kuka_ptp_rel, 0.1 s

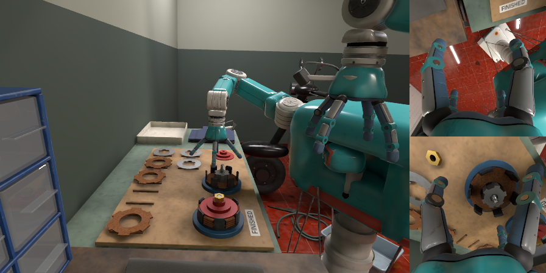R joints 76 106 -67 137 104 -79 -6, 313 -379 873, 1 1 -100, 59 81 1, 126, tips 0 -70 123, 92 0 112, 0 70 124, -91 0 113. L joints 122 52 -67 103 -54 103 -6, 351 104 1092, 0 0 -100, 0 -100 0, 126, tips 0 73 123, 73 0 123, 0 -73 123, -73 0 123. Torso joints 311. Base. Camera 766 330 1223, -47 -83 -31, -87 49 2

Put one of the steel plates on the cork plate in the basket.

R: PTP_REL {A1 -0.70, A2 1.54, A3 -0.31, A4 -1.63, A5 0.32, A6 0.42, A7 0.60}
R: GRIP(125.8)
R: SET_index({index_x 0.5, index_y 0.0, index_z -1.3})
L: PTP_REL {A1 0.02, A2 0.03, A3 0.02, A4 0.06, A5 0.03, A6 -0.01, A7 0.04}
